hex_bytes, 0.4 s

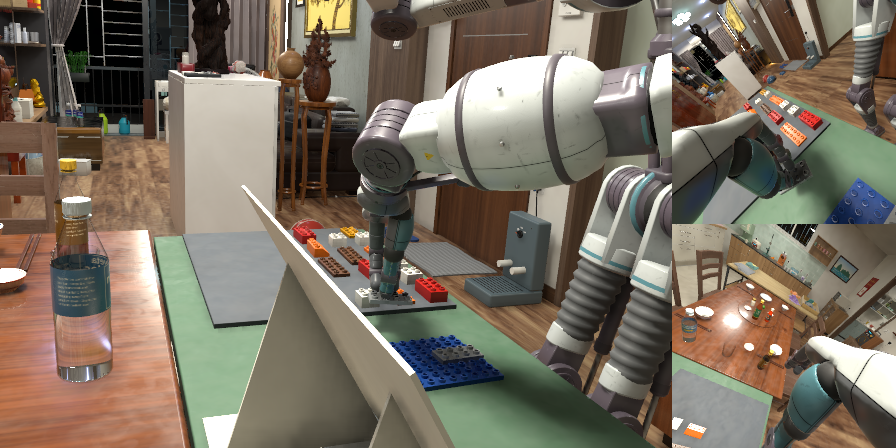R -94 -115 1280, 0 100 0, -98 0 -18, 119, tips 21 -14 152, 30 130 154, 6 130 155. L 90 324 929, 0 100 -1, 5 -1 -100, 2, tips 21 -47 154, 34 -68 155, 9 -71 155. Camera 398, 1 25 97, 100 -5 0

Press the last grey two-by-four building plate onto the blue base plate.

800800800800800800000800800800800800800800800800885C5E82380B812549FFF800800800800800800800800800
